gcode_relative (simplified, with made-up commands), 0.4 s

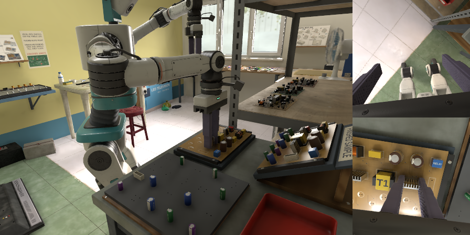R 376 -426 898, 1 -2 -100, -75 -66 1, 29. L 439 39 1119, 0 0 -100, 0 -100 0, 128. Base. Camera 170 -1041 1217, 14 93 -34, 99 -16 -4

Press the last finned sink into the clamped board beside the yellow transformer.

T1 G91 G1 X0.0 Y0.0 Z0.0 A0.0 B0.0 C0.0 S44.0
